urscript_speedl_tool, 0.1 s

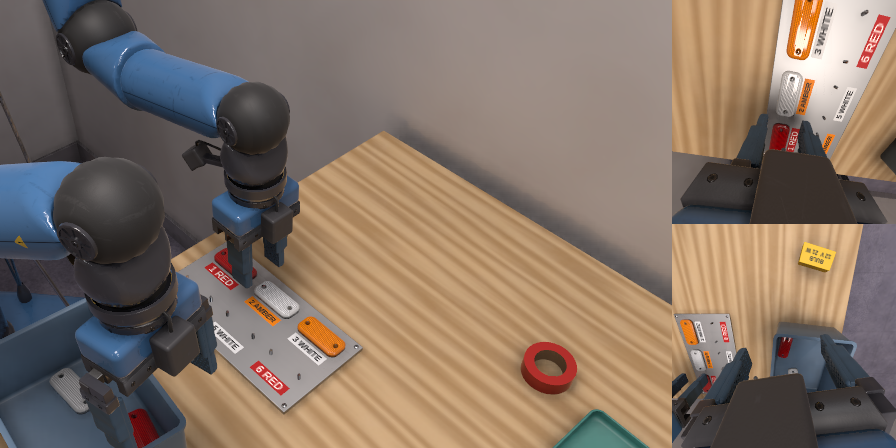R -128 593 385, 6 100 -3, -56 1 -83, 94. L -63 695 647, 0 100 0, -70 0 -71, 42. Camera 743, 3 69 72, 100 -5 0

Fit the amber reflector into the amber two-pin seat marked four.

speedl(in_tool([0.000, -0.001, 0.000, 0.00, 0.00, 0.00]), a=5) # right
rq_move(0) # right
speedl(in_tool([0.206, -0.001, 0.000, 0.00, 0.00, 0.00]), a=5) # left
rq_move(140) # left
